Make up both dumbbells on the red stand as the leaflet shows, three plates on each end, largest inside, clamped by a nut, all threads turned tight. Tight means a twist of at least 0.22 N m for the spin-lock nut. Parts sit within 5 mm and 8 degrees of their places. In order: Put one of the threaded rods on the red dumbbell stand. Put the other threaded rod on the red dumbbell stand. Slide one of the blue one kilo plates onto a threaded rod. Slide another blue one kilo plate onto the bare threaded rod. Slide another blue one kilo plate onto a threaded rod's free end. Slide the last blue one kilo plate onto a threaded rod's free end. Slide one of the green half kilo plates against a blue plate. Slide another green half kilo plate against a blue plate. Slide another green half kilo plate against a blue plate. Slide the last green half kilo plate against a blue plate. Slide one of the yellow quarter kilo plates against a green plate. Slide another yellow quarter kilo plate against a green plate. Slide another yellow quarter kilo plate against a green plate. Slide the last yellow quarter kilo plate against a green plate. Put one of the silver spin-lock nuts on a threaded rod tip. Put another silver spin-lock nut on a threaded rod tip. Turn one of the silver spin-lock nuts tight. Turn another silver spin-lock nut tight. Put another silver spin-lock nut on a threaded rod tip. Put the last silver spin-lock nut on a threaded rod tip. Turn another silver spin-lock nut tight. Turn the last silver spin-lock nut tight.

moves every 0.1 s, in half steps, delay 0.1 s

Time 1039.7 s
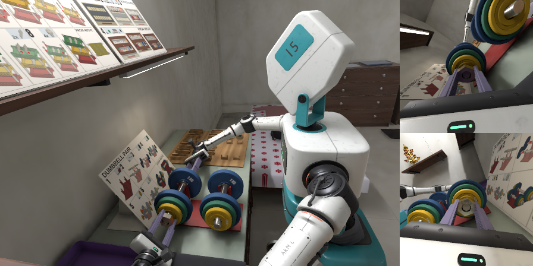C523 R468648473477500403418553520055e553619542 L453648411519507598566573482044e509626322

R500502498523498596500 L502500498477496404500
R500500500523498602500 L502502502477492398500
R502500500523500600500e506514499 L500500502479492400500
R502500500522500590478 L500498500482492409478
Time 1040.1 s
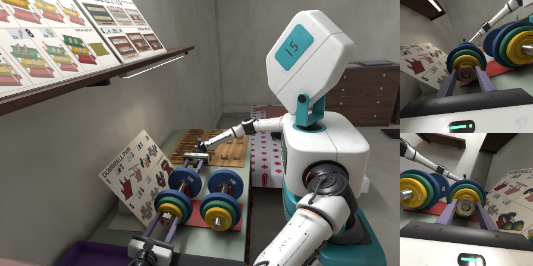C523 R468648473477500403404487523057e554623542 L453648410521509597597513478056e508622322

R500500498514500555500 L500500502488494445500
R500500496503500512500 L500500502497498488500
R500498498490500463500 L502500502508504537500e500498500
R500500498481500424500 L502500502517508577500
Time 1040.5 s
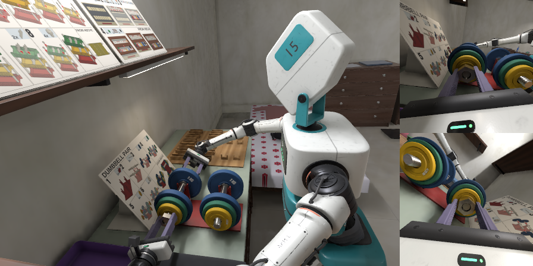C523 R468648473477500403418446519056e555625542 L453648411520509597594469483046e507621322

R500498498477500404500 L502500502521510598500
R500500498474500396500e488480501 L502500502522510604500
R500500498477498398500 L500500502521510600500
R500500500480498412513 L500500500518510589512
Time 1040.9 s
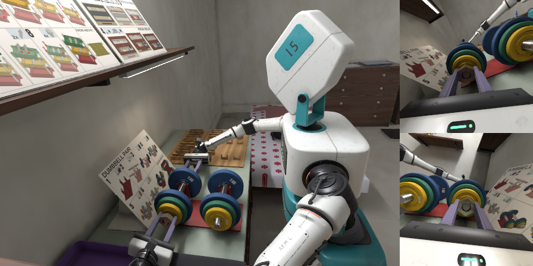C523 R468648472477499403404514523045e554622542 L453648411520509598590538478045e508624322

R500500502488498447500 L502500498510510555500
R500500504499498488500 L500500496500506514500
R500500504510498537500 L499500494488502465500e491482505
R502500502519498576500 L500500496481498424500
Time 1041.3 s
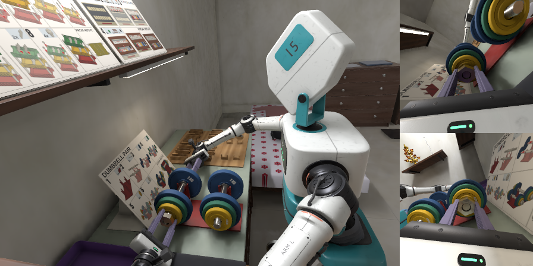C523 R468648473477500403418553520057e553620542 L453648411519508598566573481057e509626322

R502500500523500596500 L500500500477494402500
R500500500523500602500e506514499 L502500502476492396500
R500500500523500600500 L500500500479490400500
R500500500522500590477 L500502500480490412478e496482496
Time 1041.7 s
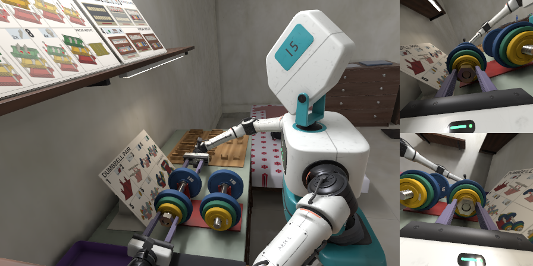C523 R468648473477500403404487523058e554623542 L453648410521509597597512478057e508622323

R500500500514500555500 L500500502488496447500
R500500498503500512500 L500498502497500488500
R498500496490500463500 L502502502508504537500
R500498498481500424500 L500500500517506577500
